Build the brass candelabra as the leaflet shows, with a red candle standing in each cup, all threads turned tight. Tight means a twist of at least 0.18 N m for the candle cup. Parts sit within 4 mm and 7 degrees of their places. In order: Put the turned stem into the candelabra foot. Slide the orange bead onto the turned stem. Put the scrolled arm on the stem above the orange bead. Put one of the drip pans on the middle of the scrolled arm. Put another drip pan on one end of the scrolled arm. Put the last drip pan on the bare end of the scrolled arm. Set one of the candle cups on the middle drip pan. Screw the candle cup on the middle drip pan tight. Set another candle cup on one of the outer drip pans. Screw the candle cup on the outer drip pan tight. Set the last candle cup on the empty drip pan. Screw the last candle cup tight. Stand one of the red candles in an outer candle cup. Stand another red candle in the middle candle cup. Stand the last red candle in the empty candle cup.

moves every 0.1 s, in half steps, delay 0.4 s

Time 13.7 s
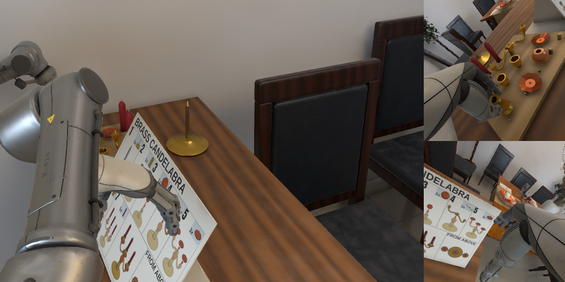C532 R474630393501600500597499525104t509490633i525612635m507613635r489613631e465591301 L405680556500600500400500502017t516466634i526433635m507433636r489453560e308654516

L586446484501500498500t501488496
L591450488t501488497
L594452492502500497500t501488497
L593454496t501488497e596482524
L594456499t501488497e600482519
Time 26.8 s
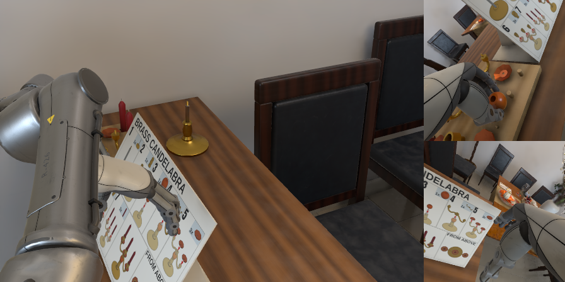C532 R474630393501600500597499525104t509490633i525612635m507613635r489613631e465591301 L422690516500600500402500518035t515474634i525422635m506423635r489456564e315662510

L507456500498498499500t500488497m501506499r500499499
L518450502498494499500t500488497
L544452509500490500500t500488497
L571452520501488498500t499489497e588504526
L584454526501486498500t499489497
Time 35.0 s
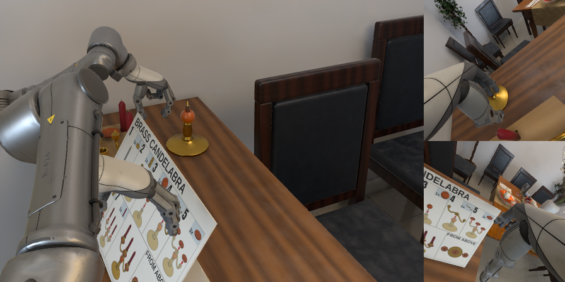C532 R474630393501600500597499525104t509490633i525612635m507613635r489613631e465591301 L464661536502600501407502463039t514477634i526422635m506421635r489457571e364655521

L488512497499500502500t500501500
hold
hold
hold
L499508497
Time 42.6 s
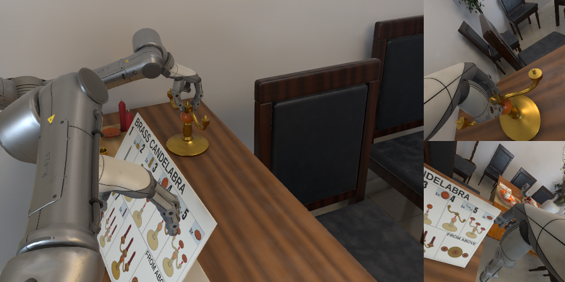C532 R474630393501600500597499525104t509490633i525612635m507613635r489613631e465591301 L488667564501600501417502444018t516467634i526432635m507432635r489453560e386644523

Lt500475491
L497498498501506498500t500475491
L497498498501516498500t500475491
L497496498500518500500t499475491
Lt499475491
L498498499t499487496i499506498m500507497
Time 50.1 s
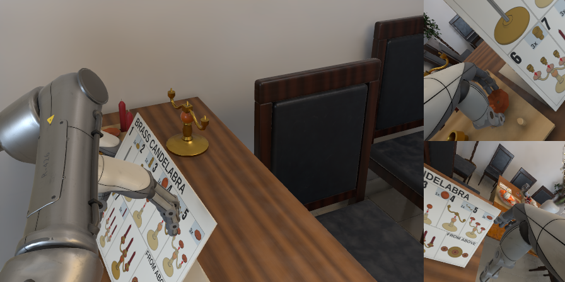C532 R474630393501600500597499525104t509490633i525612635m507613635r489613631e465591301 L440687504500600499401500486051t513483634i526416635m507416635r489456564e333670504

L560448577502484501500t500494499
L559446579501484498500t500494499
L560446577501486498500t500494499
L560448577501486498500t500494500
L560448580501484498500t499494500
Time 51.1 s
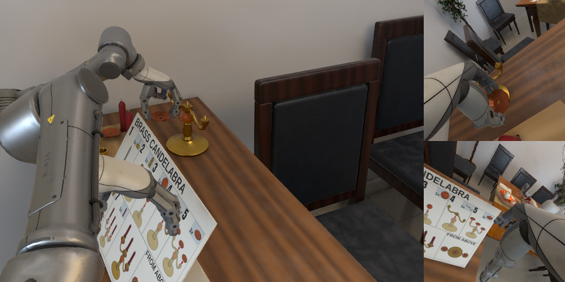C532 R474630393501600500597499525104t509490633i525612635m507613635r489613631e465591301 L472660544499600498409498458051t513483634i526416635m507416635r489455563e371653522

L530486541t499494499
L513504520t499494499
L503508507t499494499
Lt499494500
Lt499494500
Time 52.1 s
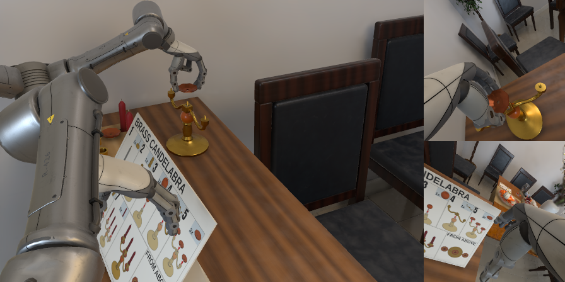C532 R474630393501600500597499525104t509490633i525612635m507613635r489613631e465591301 L488651565499600498415498448051t513483634i526416635m507416635r489455563e391636526

L499536497t499494499
L497530498t499494499
L497522498t499494499
L497516498t499494499
L498512499t499494499
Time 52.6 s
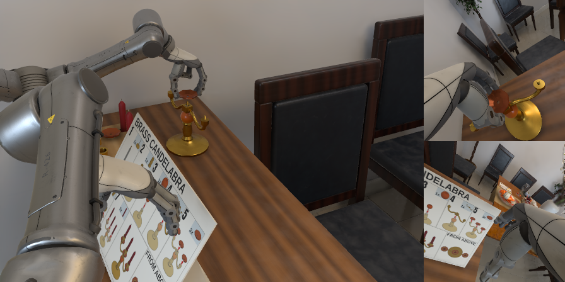C532 R474630393501600500597499525104t509490633i525612635m507613635r489613631e465591301 L488657565500600499415499448051t513482634i526416635m507416635r489455563e389638525

Lt499494500
Lt499494500
Lt499494500
Lt499494499
Lt499495499m500502500
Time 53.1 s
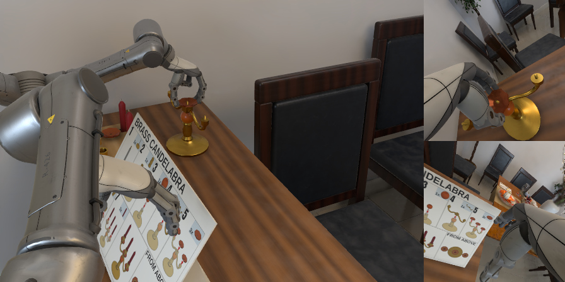C532 R474630393501600500597499525104t509490633i525612635m507613635r489613631e465591301 L488663565500600499415499448051t513483634i526416635m507416635r489455563e388641524

Lt500498500i500501500m500501500
Lt500501500i500499500m500499500
hold
Lt500501500i500498500m500499500
Lt500501500m500499500
Lt499503500i500497500m500497500
Lt499505500i500496500m500495500r500501502
Li500496500r500501505
Lr500501506
Lr500501505
hold
L499494497r500500502
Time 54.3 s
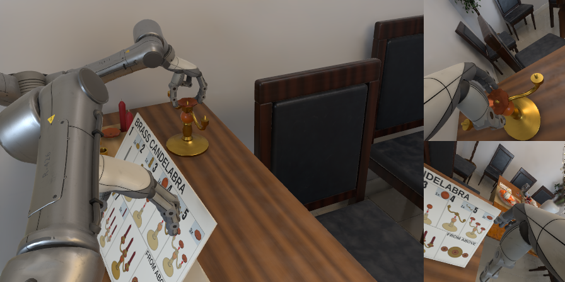C532 R474630393501600500597499525104t509490633i525612635m507613635r489613631e465591301 L488663565500600499415499448061t512488634i526411635m507411635r489455564e388641524

L497482498r500500501
L492466497i500499500m500499500
L468454494502504501500
L440450490502506501500
R497498498 L414462485500508500500
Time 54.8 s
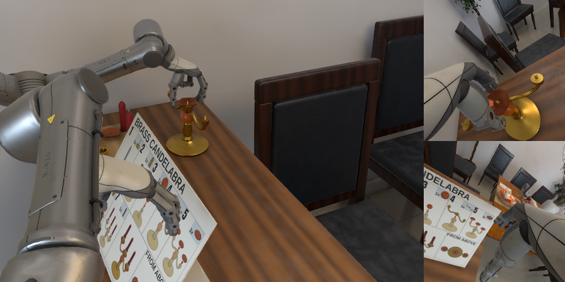C532 R474630393501600500597499525104t509490633i525612635m507613635r489613631e465591301 L488662564500600499415499448064t512489634i526410635m507409635r489456571e388641524

L400480481500508500500
L395498475500508500500
L395506470499508502500
L398514467499508502500
L400520464499508502500
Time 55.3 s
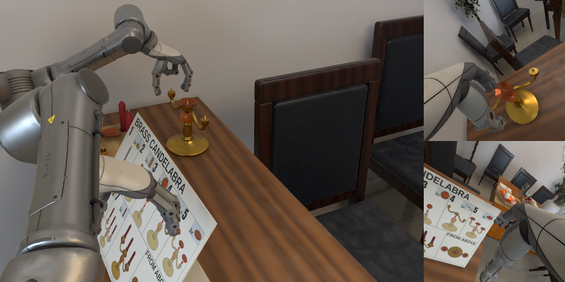C532 R474630393501600500597499525104t509490633i525612635m507613635r489613631e465591301 L474652562500600500412500452065t512489634i526409635m507409635r489456571e379642528

L402526460499506502500
L401530457498506503500e415534473
L405534455498506503500
L409538453499506502500
L412542452499506502500
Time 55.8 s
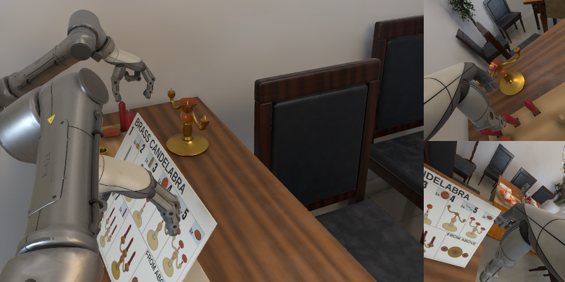C532 R474630393501600500597499525104t509490633i525612635m507613635r489613631e465591301 L447655554501600501409501458065t512489634i526409635m507408635r489456571e354651528

L416546450499508502500
L423552450
L432556454499504502500
L454548468
L477534480
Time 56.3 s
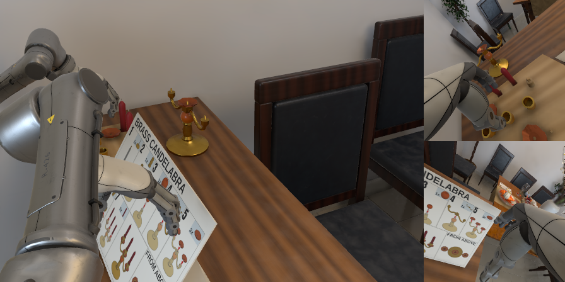C532 R474630393501600500597499525104t509490633i525612635m507613635r489613631e465591301 L423665543500600501407501463065t512489634i526409635m507408635r489456571e329660518

L491518492
hold
hold
hold
L498508499
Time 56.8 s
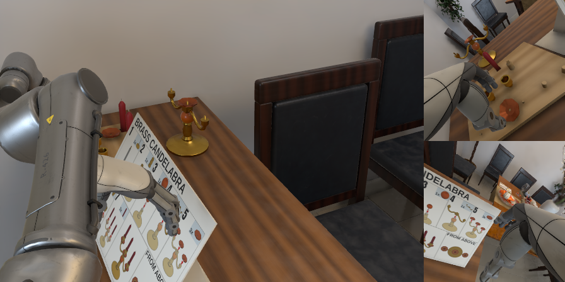C532 R474630393501600500597499525104t509490633i525612635m507613635r489613631e465591301 L411677534500600501406500466065t512489634i526409635m507408635r489456571e311664505

L500520500
L500538500
L498550499e496518469
L498546499
L499536497
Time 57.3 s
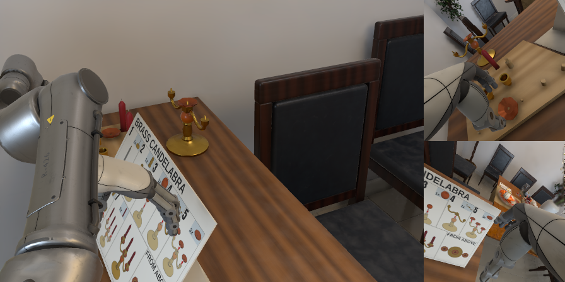C532 R474630393501600500597499525104t509490633i525612635m507613635r489613631e465591301 L410679534500600500406500465065t512489634i526409635m507408635r489456571e310664504

L499526497
L498520499
hold
hold
Lt500499500i500502500m500502500
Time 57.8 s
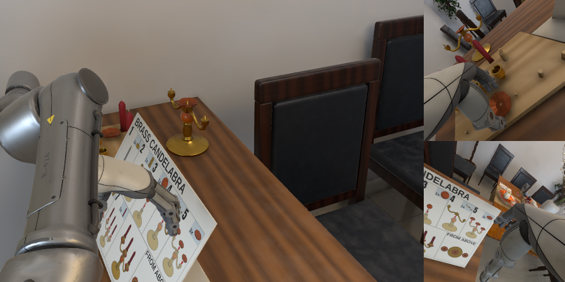C532 R474630393501600500597499525104t509490633i525612635m507613635r489613631e465591301 L411691534500600500406500466065t512489634i526409635m507408635r489456571e309668498

Lt501495500i500506500m500505500
Lt501492500i500509500m500509500
Lt502490500i500506500m500511500
Lt501496500i499505500m500505500
Lt500499500i499501500m499500500
Lt500495499i499502500m499501499r500500498
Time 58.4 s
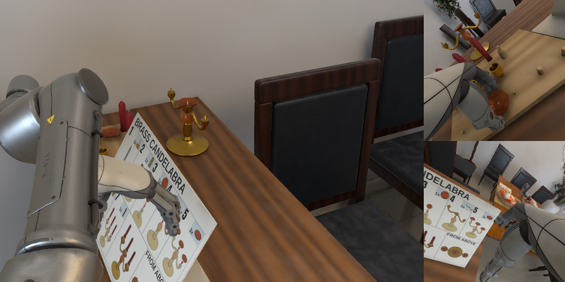C532 R474630393501600500597499525104t509490633i525612635m507613635r489613631e465591301 L411693534500600500406500466059t512487634i526412635m507411635r489456571e309668497

Lt500494499r500500497
Lt500493499i500503499m500503499r500500497
Lt500494500i500504500m500504500r500500497
Lt500494500r500500497
Lt500494500r500500497
Lt500494499m500503499r500499497
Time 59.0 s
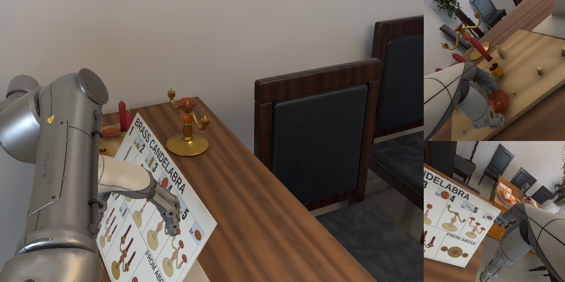C532 R474630393501600500597499525104t509490633i525612635m507613635r489613631e465591301 L411693534500600500406500465052t513484634i525416635m506415635r489456569e309668497

Lt500494499
Lt500494499r500499499
L498498499t500494499
L498490499t499493500
L498480499t499494500
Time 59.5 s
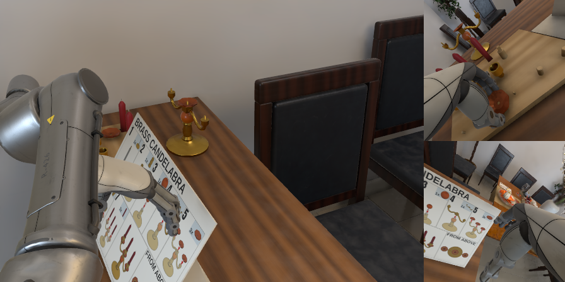C532 R474630393501600500597499525104t509490633i525612635m507613635r489613631e465591301 L411693534500600500406500465051t513484634i526417636m506416635r489456564e309668497

L499464497t499494500
L502450497t499493499
L518430495498502499500t499493499
L537414495t499493499
L557416494t499494499
L574426493t499494499
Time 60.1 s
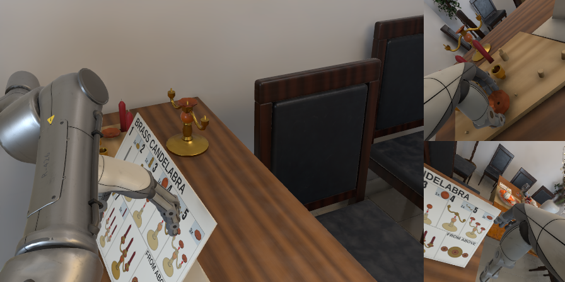C532 R474630393501600500597499525104t509490633i525612635m507613635r489613631e465591301 L411689534500600500406500465051t513484634i526417636m506416635r489455564e309667498

L587438494t499494499e612488548
L593446496t499494499e617486540
L598454497t499494500m501502500
L600460500501502498500t498494500
L600464503t498494500
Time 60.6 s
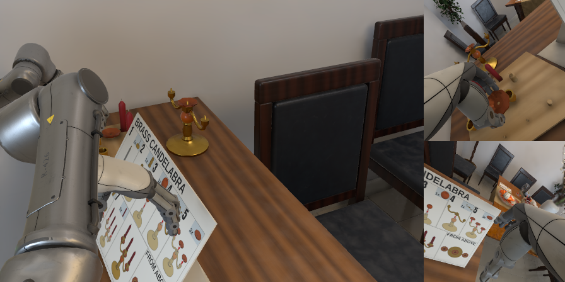C532 R474630393501600500597499525104t509490633i525612635m507613635r489613631e465591301 L423669533500600500406500466051t513484634i526417636m506416635r489455564e325663512

L601468506t498494499
L602472509t498494499
L601474510t498494499
L601476513t498494499
L602478516501502498500t498494499
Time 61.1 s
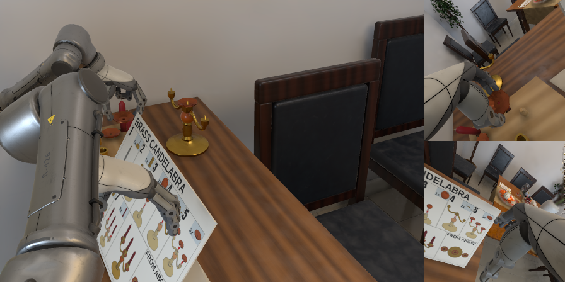C532 R474630393501600500597499525104t509490633i525612635m507613635r489613631e465591301 L450658533499600500406499467051t513484634i526417636m507416635r489455564e355658521

L602478519t498494499
L601482520t498494499
L595488523499500497500t498494499
L581494522t498494499
L552506515t498494499
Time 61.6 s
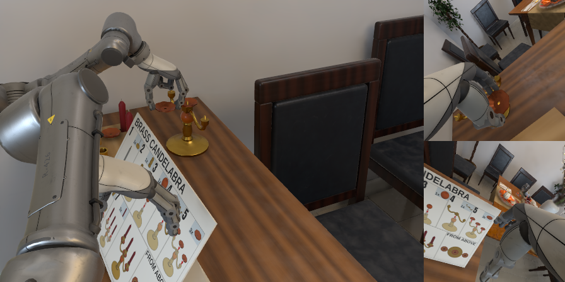C532 R474630393501600500597499525104t509490633i525612635m507613635r489613631e465591301 L478651537499600500405499468051t513484634i526417636m507416635r489455564e380647523

L524514506t498494499
L506512502t498494499
L498504499t498494499
Lt498494500
Lt498494500
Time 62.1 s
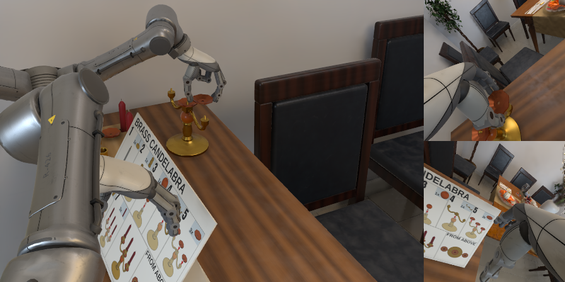C532 R474630393501600500597499525104t509490633i525612635m507613635r489613631e465591301 L501649543499600499405498468051t513484634i526417636m507416635r489455564e399635520

L498500499t498494500
L497512501t498494499
L497524501t498494499
L497534501501500498500t498494499m499503499
L497536501t498494499
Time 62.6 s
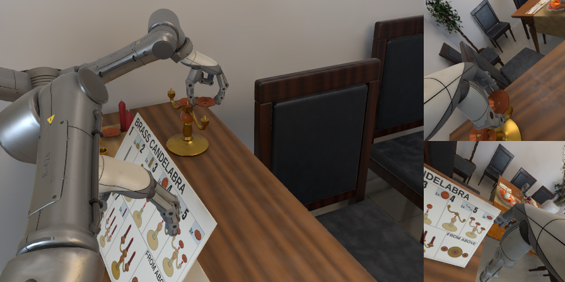C532 R474630393501600500597499525104t509490633i525612635m507613635r489613631e465591301 L502651543500600499405500468051t513484634i526417636m507416635r489455564e399636520

L498530499t498494499
L498522496t498494500
L498518496t498494500
L498514499t498494500
Lt498493499
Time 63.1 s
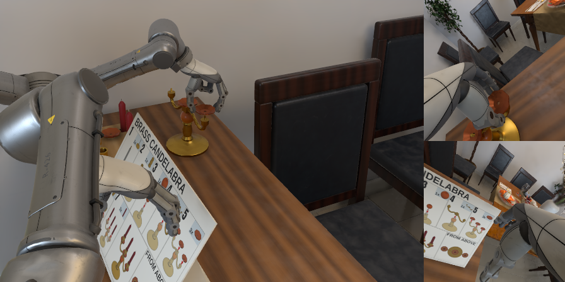C532 R474630393501600500597499525104t509490633i525612635m507613635r489613631e465591301 L502658544500600500405500468051t513484634i526417636m507416635r489455564e398639519

Lt498493499
Lt498494499
Lt498494499
Lt499495500i500502500m500502500
Lt500498500i500501500m500501500
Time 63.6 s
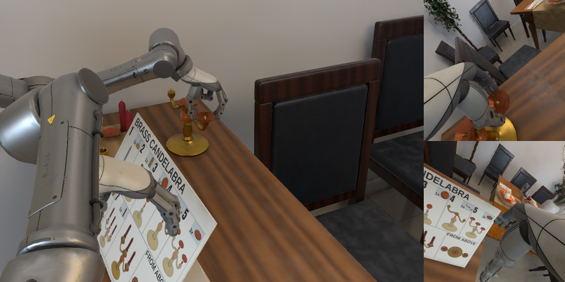C532 R474630393501600500597499525104t509490633i525612635m507613635r489613631e465591301 L502663544500600500405500468051t513484634i526417636m507416635r489455564e397641518

Lt500501500i500499500m500499500
hold
Lt500501500i500499500m500499500
Lt500501500i500499500m500499500
Lt500503500i500497500m500497500
Lt499505500i500493500m500495500r500501502
Lt500503500m500495500r500501505
Lr500501506
Li500499500
Lr500500503
L497496498
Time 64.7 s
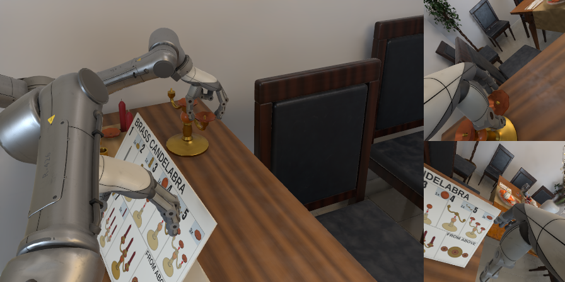C532 R474630393501600500597499525104t509490633i525612635m507613635r489613631e465591301 L502663544500600500405500468061t512489634i526411636m507412635r489456565e397641518

L498484499
L497472505500496500500t500501500i500499500m500499500
L492462531500484500500
L488460559502472501500
L480466582502464501500
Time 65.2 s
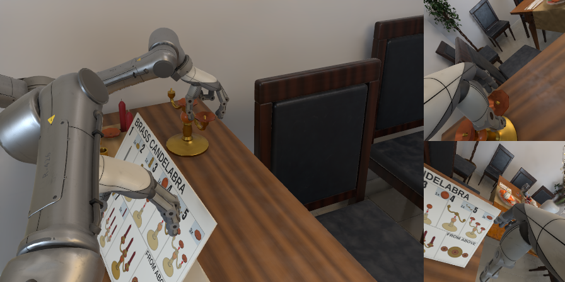C532 R474630393501600500597499525104t509490633i525612635m507613635r489613631e465591301 L502662544500600500405500468064t512489634i526409636m507409635r489456571e397641518

L471472596500462500500
L463480598500462500500
L457484592503464499500
L450488584503462499500
L442490575502462501500
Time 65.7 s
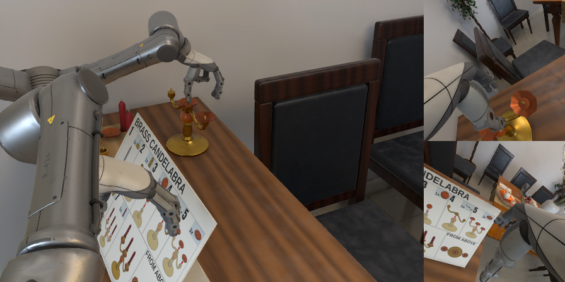C532 R474630393501600500597499525104t509490633i525612635m507613635r489613631e465591301 L499654558500600500415500448066t512490634i526408636m507409635r489456571e399636521

L436494561502462501500
L434496550501462498500
L427498539500462500500
L422500525502462501500
L415506509502462501500
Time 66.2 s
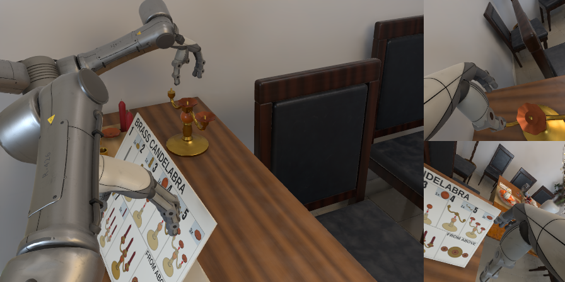C532 R474630393501600500597499525104t509490633i525612635m507613635r489613631e465591301 L486650581500600500438500422066t512490634i526408636m507409635r489456571e396631526

L410508496501462503500
L406514480499462502500
L405520467499464502500e451548487
L405526455501466503500e447550482
L409534446501468503500
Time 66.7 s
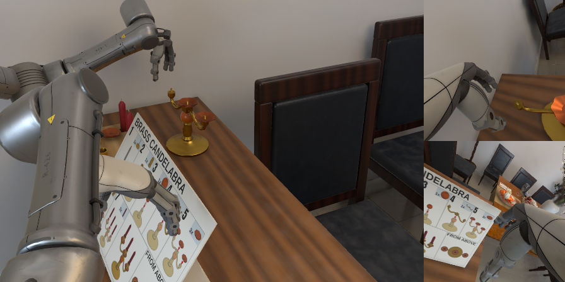C532 R474630393501600500597499525104t509490633i525612635m507613635r489613631e465591301 L465651589501600500470501405066t512490634i526408636m507409635r489456571e387637528

L415544440499472502500
L425554439498476503500
L439568446498484503500
L456576455498492503500
L472566470
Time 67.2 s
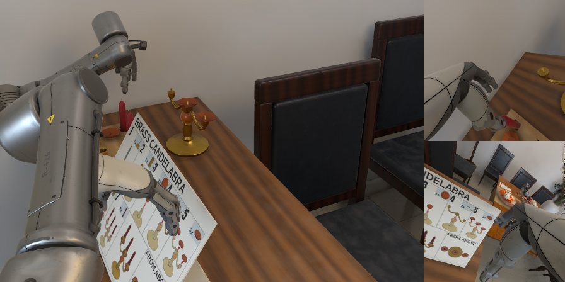C532 R474630393501600500597499525104t509490633i525612635m507613635r489613631e465591301 L441658579501600501501501400066t512490634i526408636m507409635r489456571e372651523

L487546487e478516486
L496522495
hold
L499498497
hold
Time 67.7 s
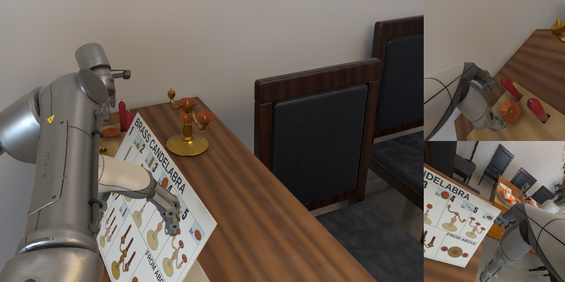C532 R474630393501600500597499525104t509490633i525612635m507613635r489613631e465591301 L428676569500600501512501401066t512490634i526408636m507409635r489456571e359664512

L499500497
L499508497
L499520497499500497500
L499538497
L498550499
L498548499
L498538499
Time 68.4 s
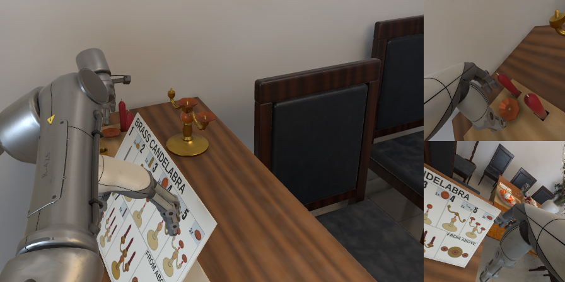C532 R474630393501600500597499525104t509490633i525612635m507613635r489613631e465591301 L428678568499600500512500401066t512490634i526408636m507409635r489456571e358665511

L499526497
L499518497
L498508499
hold
Lt500498500m500502500
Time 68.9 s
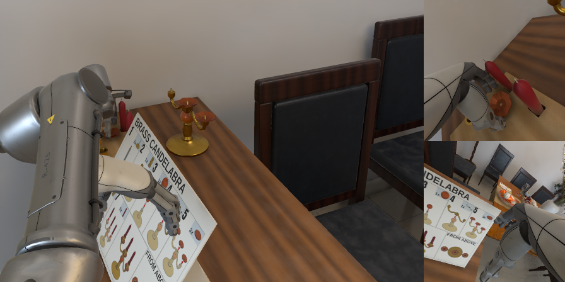C532 R474630393501600500597499525104t509490633i525612635m507613635r489613631e465591301 L429690568500600500512500401066t512490634i526408636m507409635r489456571e355668508

Lt501495500i500504500m500505500
Lt501492500i500507499m500508500
Lt502490500i500510499m500511500
Lt501496500i500506500m500505500
Lt500502500i500501500m500499500
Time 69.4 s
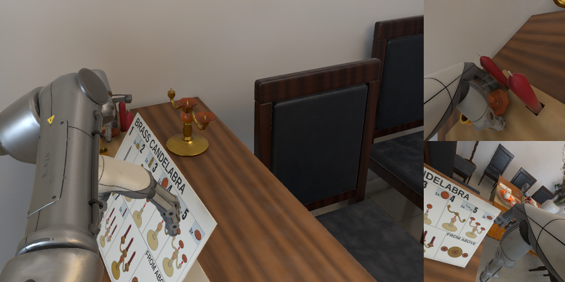C532 R474630393501600500597499525104t509490633i525612635m507613635r489613631e465591301 L429693568501600500512500401065t512489634i526408636m507409635r489456571e355669507

Lt500497499i499501500m500501499r500500499
Lt500494499m500502499r500500497
Lt501493500m500503500
Lt500494500i500502500m500503500r500500497
Lt500494500i500503500r500500497
Lr500500497
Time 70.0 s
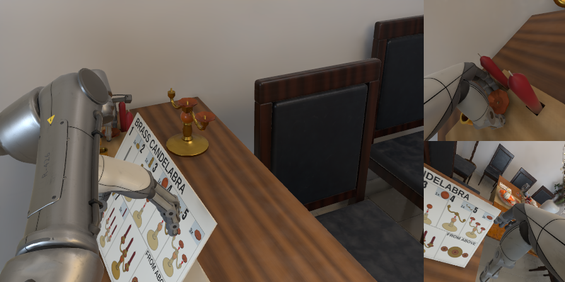C532 R474630393501600500597499525104t509490633i525612635m507613635r489613631e465591301 L429693568500600500512500401054t513485634i526416635m507415635r489456571e355669507

Lr500499497
hold
hold
L498488499
L498478499
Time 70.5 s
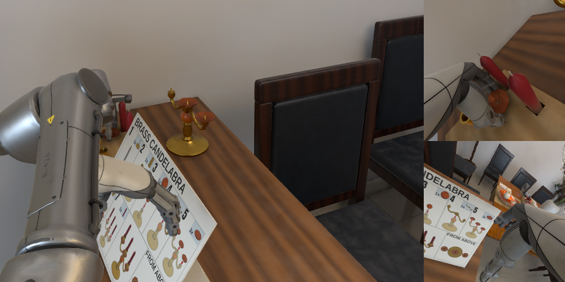C532 R474630393501600500597499525104t509490633i525612635m507613635r489613631e465591301 L429693568501600500512500401052t513483634i526416635m507416635r489456566e355669507

L498462499e506488516
L498444499500502500500
L501420503500506500500
L504400505500510500500
L505390510500512500500
